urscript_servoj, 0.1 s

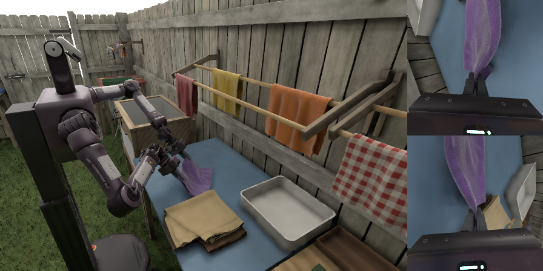R joints 20 44 -57 119 2 -94 2, 466 -196 112, 52 -37 -77, 62 -45 64, 5. L joints 93 17 -125 91 -23 -22 32, 577 -38 111, 52 -37 -77, -63 44 -64, 5. Torso joints 794. Base. Camera 137 -1054 811, 43 79 -44, 88 -48 -1
servoj([0.3540, 0.7670, -0.9980, 2.0710, 0.0357, -1.6347, 0.0310]) # right
rq_move(243) # right
servoj([1.6148, 0.2979, -2.1814, 1.5928, -0.4004, -0.3924, 0.5665]) # left
rq_move(243) # left
set_torso([0.794])
set_base([0.000, 0.000, 0.0000])

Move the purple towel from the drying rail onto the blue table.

servoj([0.4215, 0.7839, -1.1423, 2.0463, 0.0282, -1.6150, 0.1510]) # right
rq_move(247) # right
servoj([1.5509, 0.3349, -2.1832, 1.6102, -0.3512, -0.4388, 0.4996]) # left
rq_move(248) # left
set_torso([0.802])
set_base([0.000, 0.000, 0.0003])
